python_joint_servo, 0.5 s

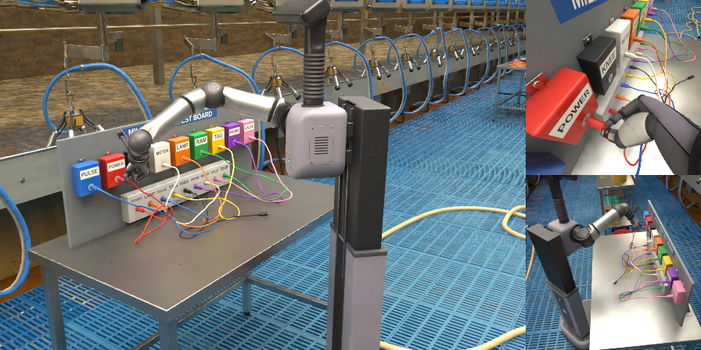R joints 111 15 43 68 93 81 23, 627 -189 1004, 67 -25 -70, -65 -64 -40, 0, tips 12 32 104, 14 46 106, 6 38 53, -8 36 47. Torso joints 820. Base. Camera 461 1507 1530, -16 -94 -30, -99 17 0
arm.servo_j([1.936, 0.259, 0.752, 1.187, 1.628, 1.411, 0.400])
arm.gripper.move(0.000)
arm.move_thumb(0.012, 0.032, 0.104)
arm.move_index(0.014, 0.046, 0.106)
arm.move_middle(0.006, 0.038, 0.053)
arm.move_ring(-0.008, 0.036, 0.047)
torso.move(0.820)
base.move(0.000, 0.000, 0.000)

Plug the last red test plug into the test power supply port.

arm.servo_j([1.903, 0.239, 0.757, 1.079, 1.633, 1.408, 0.330])
arm.move_thumb(0.015, 0.050, 0.096)
arm.move_index(0.018, 0.026, 0.096)
